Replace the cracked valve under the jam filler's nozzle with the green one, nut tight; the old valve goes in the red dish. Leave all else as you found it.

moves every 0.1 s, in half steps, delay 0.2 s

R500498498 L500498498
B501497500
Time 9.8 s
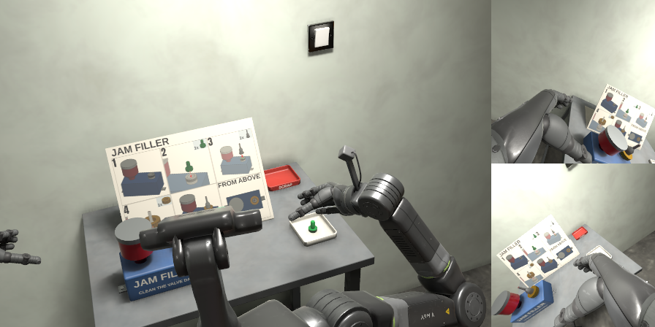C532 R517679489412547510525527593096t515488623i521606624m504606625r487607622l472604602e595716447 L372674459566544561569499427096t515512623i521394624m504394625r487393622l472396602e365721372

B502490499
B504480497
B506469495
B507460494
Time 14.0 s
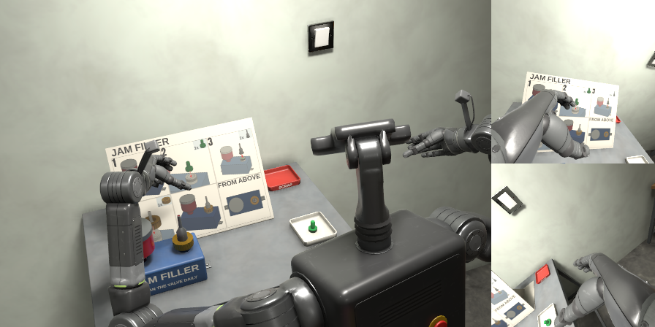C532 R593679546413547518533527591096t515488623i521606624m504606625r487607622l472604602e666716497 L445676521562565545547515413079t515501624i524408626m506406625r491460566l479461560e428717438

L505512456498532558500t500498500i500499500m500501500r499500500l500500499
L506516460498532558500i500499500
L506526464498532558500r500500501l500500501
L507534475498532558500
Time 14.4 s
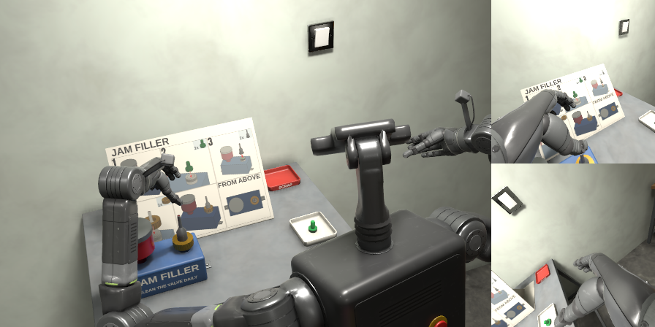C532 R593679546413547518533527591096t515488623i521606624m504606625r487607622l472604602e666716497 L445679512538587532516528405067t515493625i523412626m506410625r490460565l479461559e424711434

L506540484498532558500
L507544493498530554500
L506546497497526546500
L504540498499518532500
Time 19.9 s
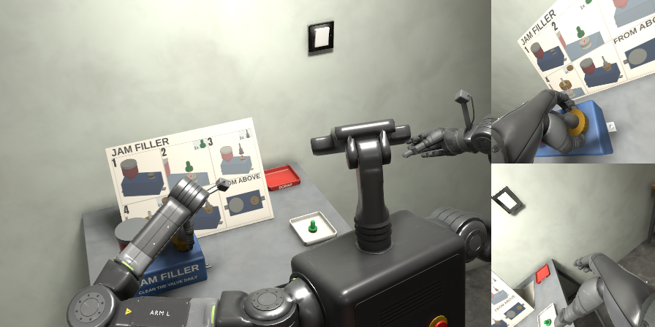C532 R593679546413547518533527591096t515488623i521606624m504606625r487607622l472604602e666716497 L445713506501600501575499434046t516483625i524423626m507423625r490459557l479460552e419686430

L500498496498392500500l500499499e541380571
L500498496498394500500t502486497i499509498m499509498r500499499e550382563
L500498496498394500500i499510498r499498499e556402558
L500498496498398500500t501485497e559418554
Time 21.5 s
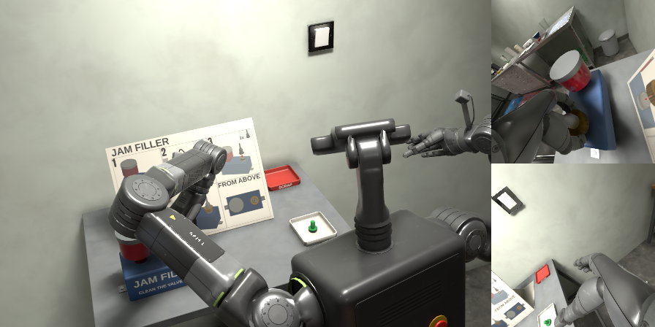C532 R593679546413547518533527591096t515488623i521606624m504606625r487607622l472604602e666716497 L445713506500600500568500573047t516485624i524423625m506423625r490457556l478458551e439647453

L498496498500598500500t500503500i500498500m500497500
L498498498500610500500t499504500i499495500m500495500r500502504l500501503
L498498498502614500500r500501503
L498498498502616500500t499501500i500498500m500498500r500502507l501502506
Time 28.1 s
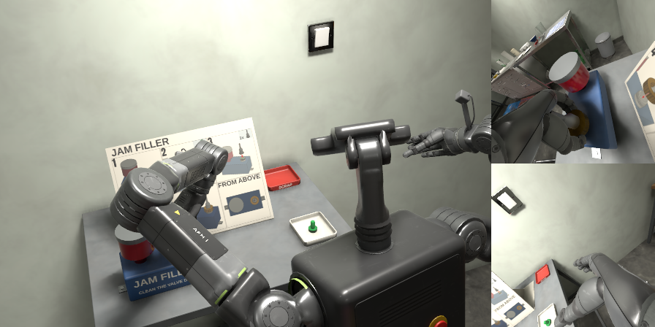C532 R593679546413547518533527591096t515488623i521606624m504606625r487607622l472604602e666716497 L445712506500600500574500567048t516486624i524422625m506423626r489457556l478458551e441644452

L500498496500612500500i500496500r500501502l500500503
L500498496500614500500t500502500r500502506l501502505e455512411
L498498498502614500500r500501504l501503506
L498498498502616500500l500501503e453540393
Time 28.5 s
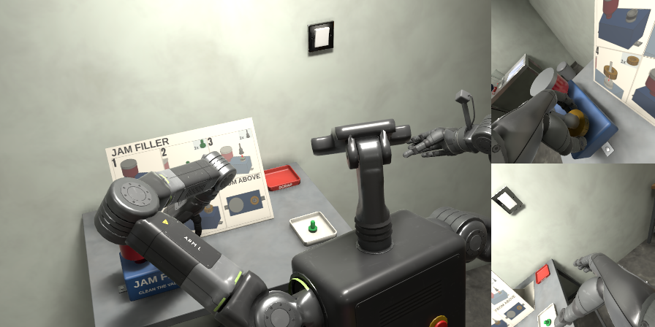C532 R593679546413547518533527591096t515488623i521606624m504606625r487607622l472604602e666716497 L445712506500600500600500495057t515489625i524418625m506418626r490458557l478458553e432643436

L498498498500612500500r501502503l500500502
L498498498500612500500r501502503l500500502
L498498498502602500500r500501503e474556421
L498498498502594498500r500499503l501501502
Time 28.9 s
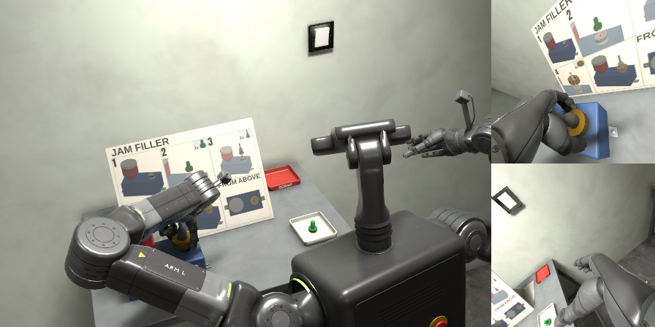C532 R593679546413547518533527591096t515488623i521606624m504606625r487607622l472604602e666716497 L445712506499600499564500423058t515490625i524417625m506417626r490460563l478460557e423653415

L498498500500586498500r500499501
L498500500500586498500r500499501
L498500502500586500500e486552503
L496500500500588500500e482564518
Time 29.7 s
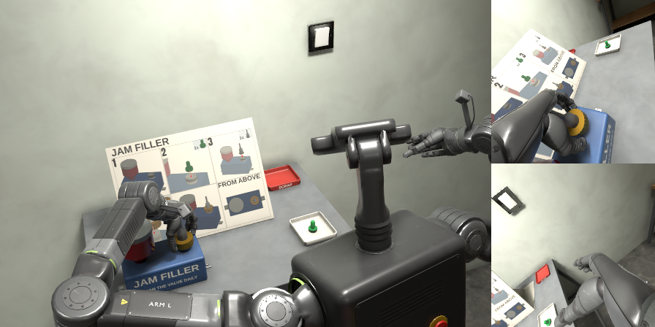C532 R593679546413547518533527591096t515488623i521606624m504606625r487607622l472604602e666716497 L445712506500600500449500414058t515490625i524417625m506417626r490460566l479461560e418671410

L502498502500616500500
L500500500500614500500e521498605
L500500498500596500500
L500498498500576502500
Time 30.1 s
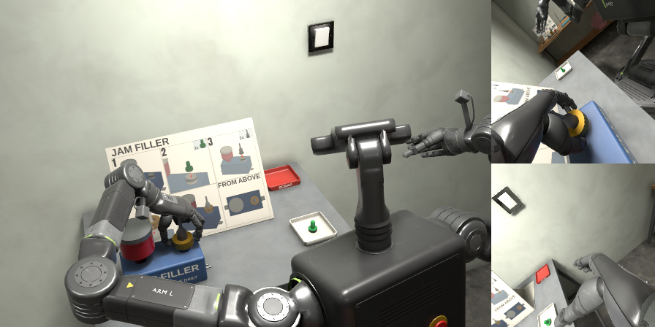C532 R593679546413547518533527591096t515488623i521606624m504606625r487607622l472604602e666716497 L445712506500600501401501487058t515490625i524417625m506417626r490460566l479461560e421673433

L500498498498544504500
L498498498498516502500
hold
hold
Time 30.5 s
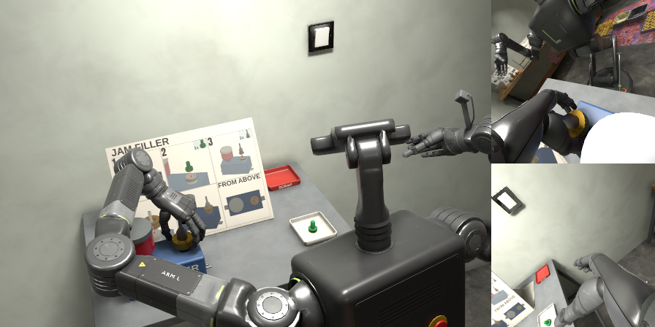C532 R593679546413547518533527591096t515488623i521606624m504606625r487607622l472604602e666716497 L445712506500600500405500531058t515490625i524417625m506417626r490460566l479461560e423673442

hold
L500498498500496502500t500495500i500505500m500505500
L500498498500494502500
L500498496502488502500i500505500m500505500
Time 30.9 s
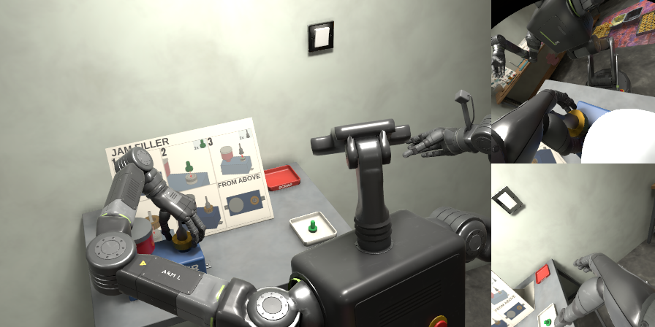C532 R593679546413547518533527591096t515488623i521606624m504606625r487607622l472604602e666716497 L445712506501600500405501532058t515490625i524417625m506417626r490460566l479461560e424673442

L500498496502482500500t499496500i500504500m500504500
L498498498500466500500t500499500i500501500m500501500e491496471
L498500498500444500500t501487498i499506499m500506498r500500499l500500499
L498498498502418500500t503474495i498512498m500512496r500500497l500500497
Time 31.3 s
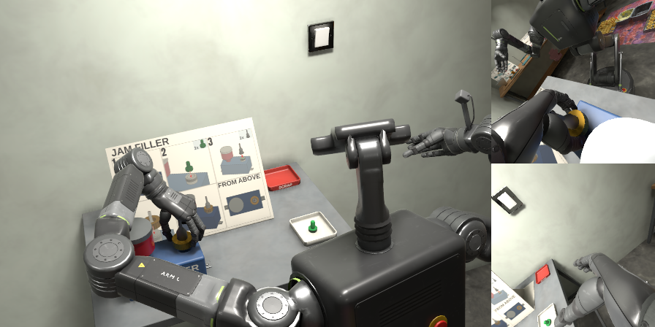C532 R593679546413547518533527591096t515488623i521606624m504606625r487607622l472604602e666716497 L445712506499600500402499521048t514486625i524423626m506423626r490460566l479461560e422673439

L498498496502396498500t503469492i498515497m500516495l501500497e478500401
L498498498502384498500t503473494i498514498m500514496r500500497
L498498498502384498500t503475494m499515496r500500497l501499497
L498496498502392500500t503478495i499513498m499513497e498484419
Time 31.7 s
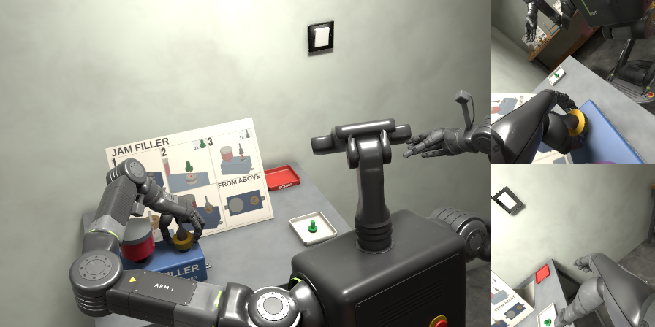C532 R593679546413547518533527591096t515488623i521606624m504606625r487607622l472604602e666716497 L445712506499600500405499470044t515483624i524424625m506423625r490460563l479461557e419673427

L498498498502402500500t502482496i499511498m500512497r500500497l500500498
L498498498502406500500t501485498i499510499m500510498r500500497l500500498e506476456
L498498498502408500500t501487498i499508499m500509498l500500498
L498498498502410500500t501489499i499507499m500508499r499499498l500499498
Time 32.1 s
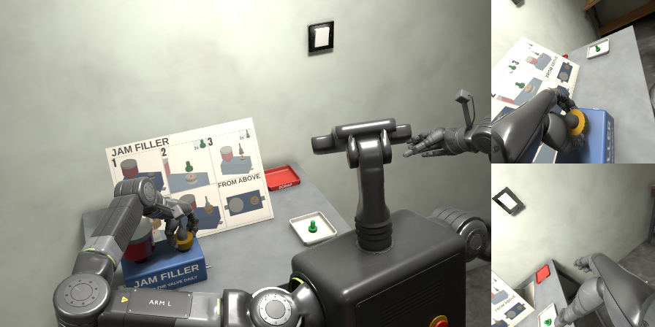C532 R593679546413547518533527591096t515488623i521606624m504606625r487607622l472604602e666716497 L445712506499600499452499412045t516483624i524424626m506423625r491460560l479460554e418670410

L498498498502408500500t501490499
L500498498500406500500m500508498l500499499e509458531
L500498498500402500500t501491499r500499499l500499499
L498500498500392500500e522440577
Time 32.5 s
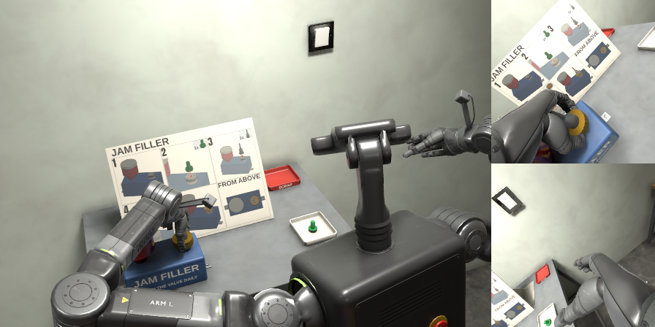C532 R593679546413547518533527591096t515488623i521606624m504606625r487607622l472604602e666716497 L445712506500600500515500401045t515483624i524423626m506422626r490459557l479460552e419666408

L498500498500386500500r500499499
L498498496498382502500t501489498r500498499
L500498498498384502500t500488498m500508498e541460609
L500500498500384502500t500487498i499508499e548464601
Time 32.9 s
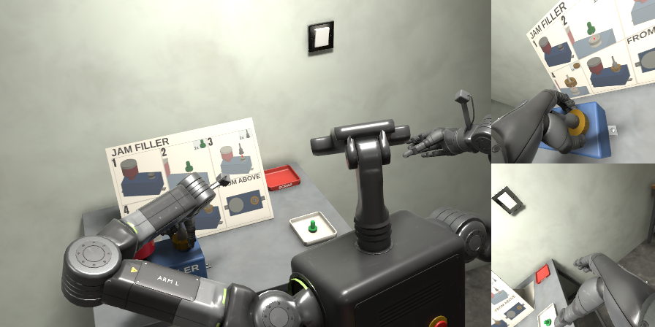C532 R593679546413547518533527591096t515488623i521606624m504606625r487607622l472604602e666716497 L445712506501600501579500438046t516484625i524424626m506423625r490458556l478459551e423655422

L500500496500384500500t500485498m500509498e555462590
L500500496500386500500e558462576
L498498496500392500500e552472564
L500498498500410500500i498508499e541482548
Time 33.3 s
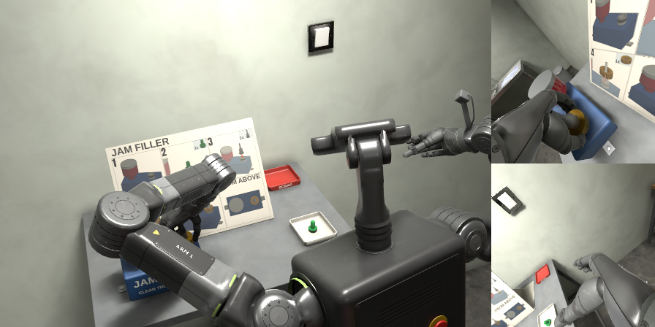C532 R593679546413547518533527591096t515488623i521606624m504606625r487607622l472604602e666716497 L445712506500600500596500526045t516484624i525424626m507423625r490457556l478459551e436645447

L500498496500440500500e531484529
L500498496500470500500
Lt500487498i499507499m499507498
hold
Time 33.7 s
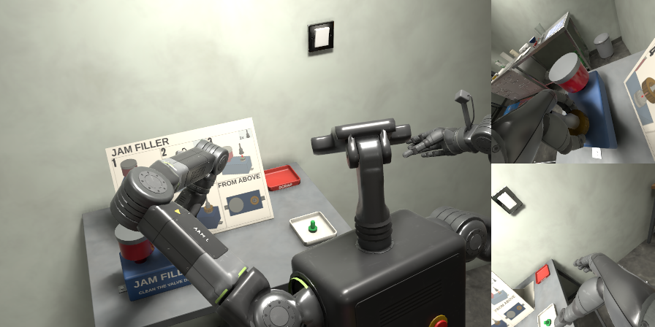C532 R593680546413547518533527591096t515488623i521606624m504606625r487607622l472604602e666716497 L445712506499600500567500574045t516484624i524424626m507424625r490457556l478459551e443642453

Li499506499
Lt500490499i499505499m500505499
L500500498500506500500t500496500i500502500m500502500
L500500498500514500500t500501500i500499500m500499500
L500500496500536500500t500501500i500499500m500499500
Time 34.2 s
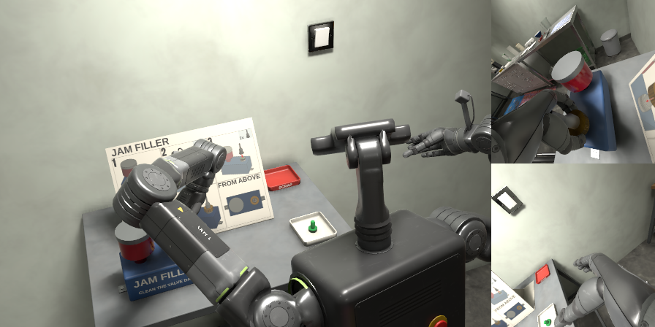C532 R593679546413547518533527591096t515488623i521606624m504606625r487607622l472604602e666716497 L445712506499600500566500575046t516484625i524424626m506424625r490457556l478459551e443642454

L498500498500560500500t499502500i500498500m500498500
L498498498500586500500t499502500i500498500m500497500e479486452
L498496498500606500500t499505500i500494500m500495500r500501501l500500501
L498496496500616500500t499503500i499495500r500502504l500500503e460500417
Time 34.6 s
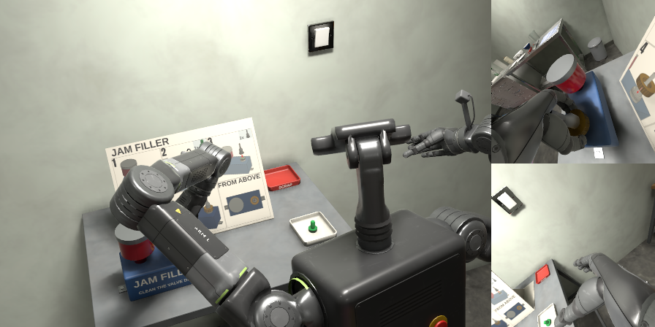C532 R593679546413547518533527591096t515488623i521606624m504606625r487607622l472604602e666716497 L445712506499600500582501558049t516486625i525422626m506422626r490457556l478459551e441641451

L498498498500616500500i499497500r500501503l500501503
L500498498500616500500r500502506l501502505e440548401
L500498498500616500500t500499500r500500504l500501503
L498500496500614500500r500500504l500500503
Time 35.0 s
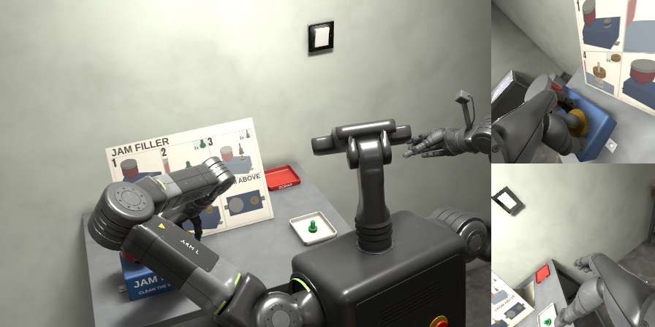C532 R593679546413547518533527591096t515488623i521606624m504606625r487607622l472604602e666716497 L445712506499600499596500472058t515490625i524417626m506417625r490458559l478459554e430644430

L498498498502610498500r500500502l500500502e466562404
L498498500502602498500r500500502
L498498500502596500500r500500502l501500501
L496498500500590500500r500500502l501500501
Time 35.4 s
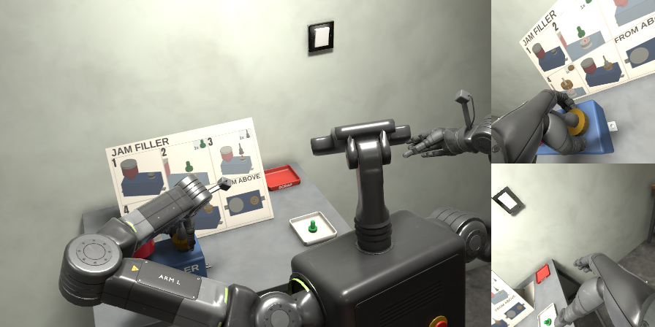C532 R593679546413547518533527591096t515488623i521606624m504606625r487607622l472604602e666716497 L445712506499600499555500416057t515489625i524417626m506417625r490459564l478460557e423654415

L496500500500586498500r500501501
L498500500500586498500l500501501e489540505
L498498500500588498500e485552525
Re500500500 L498498500498594500500e488556543
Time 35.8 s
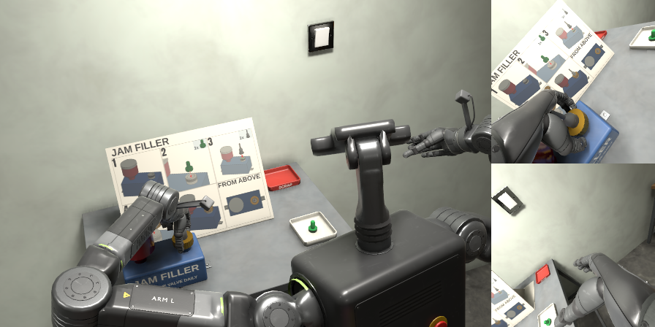C532 R593679546413547518533527591096t515488623i521606624m504606625r487607622l472604602e666716497 L445712506499600500491500400057t515489625i524417626m506417625r490459566l479460559e420663407

L498502500498602500500
L500500500500610500500
L502498500500616500500
L502498500500616500500
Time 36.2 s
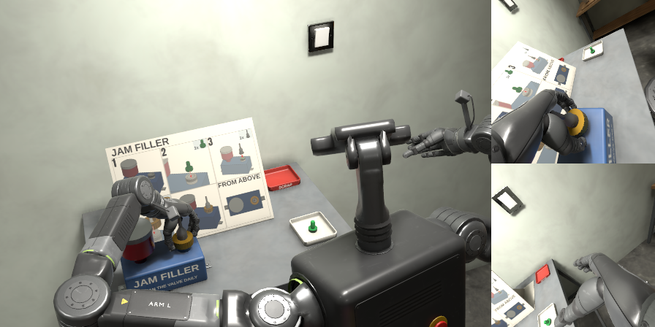C532 R593679546413547518533527591096t515488623i521606624m504606625r487607622l472604602e666716497 L445712506499600500425499434057t515489625i524417626m506417625r490460566l479461560e418674419

L502500500498612500500e524494601
L500500498498594500500e526484583
L500498498498570502500
L498496498500536502500
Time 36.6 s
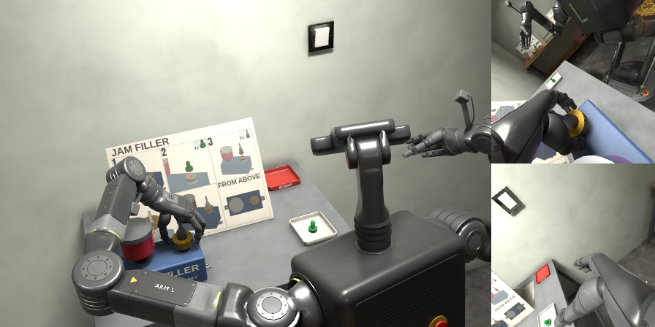C532 R593679546413547518533527591096t515488623i521606624m504606625r487607622l472604602e666716497 L445712506500600501400500509057t515489625i524417626m506417625r490460566l479461560e422674438

L498498498500512502500
hold
hold
L500498498500496500500i500501500m501501500
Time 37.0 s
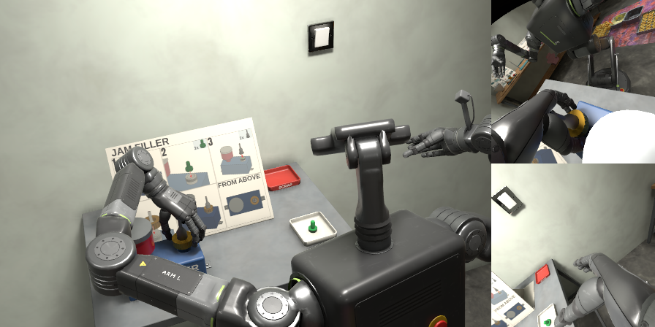C532 R593679546413547518533527591096t515488623i521606624m504606625r487607622l472604602e666716497 L445712506500600500405500532057t515489625i524417626m506417625r490460566l479461560e423673442

L500498498500494500500t500496500i500505500m501505500
L498498498500488500500m500505500
L498498498500482500500t500496500i500505500m500505500
L500498498500464500500t500496500i500505500m500501500
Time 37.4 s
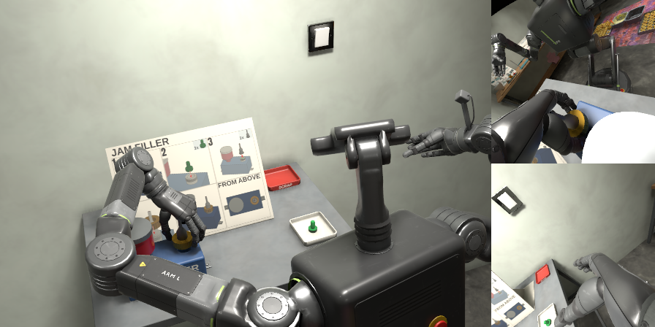C532 R593679546413547518533527591096t515488623i521606624m504606625r487607622l472604602e666716497 L445712506500600500404500529052t515487625i524420626m507420626r490460566l479461560e423673441

L500498498500444500500t500496500e485496450
L498498496500418500500t500493499i500503499m500504499
L498496496502398500500t502481496i499509498m499510497r500500498l500499498
L498496498502386500500t503471493i498515497m499516496r500500497l501500497e484494398
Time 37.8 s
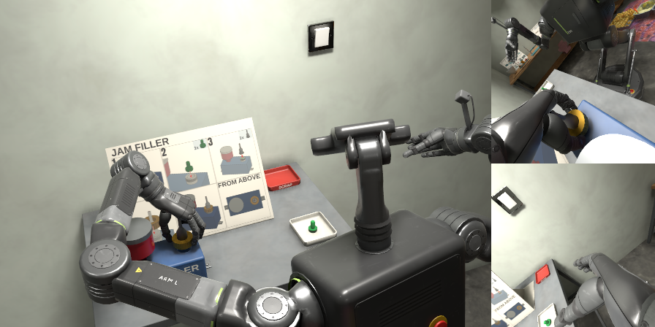C532 R593679546413547518533527591096t515488623i521606624m504606625r487607622l472604602e666716497 L445712506499600500400500505048t515485625i524423626m507422626r490460566l479461560e421673436

L498496498502386500500t503474494m499515496r500500497l501499497
L498496498502392500500t502478495i498513498m500514496r500500497l501499497e496484417
L498496498504402500500t502481496i499512498m500512497r500500497
L498496498502406500500t501484497i499510499m500510498r500500497l500500498e505480454
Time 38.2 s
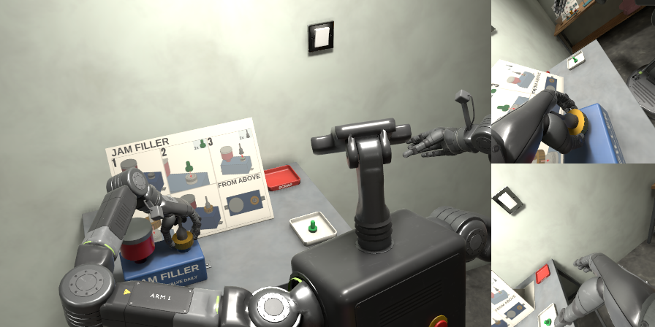C532 R593679546413547518533527591096t515488623i521606624m504606625r487607622l472604602e666716497 L445712506499600499431499427044t515482624i524423625m506422625r490460563l479460556e418671413

L498496498502408500500t501486498i499509499m500509498r500500497l500500498
L498496498502410500500t501488498i498508499l500500498
L498498498502406500500t501489498m500508498r500499497l500499498
L498498498500404500500t501490499i499508499l500499498e509458531
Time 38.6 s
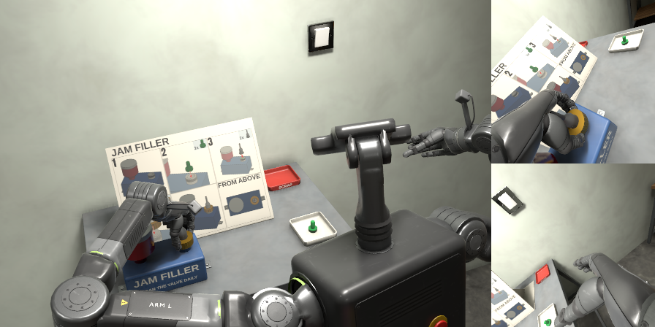C532 R593679546413547518533527591096t515488623i521606624m504606625r487607622l472604602e666716497 L445712506500600500490500400045t515482624i524423626m506422626r490460559l479460553e419668407

L498496498500398502500
L498496498498390502500t500488498m500509498r499499499l500499499e522438581
L498498498500386502500
L498498498500384502500e537448606
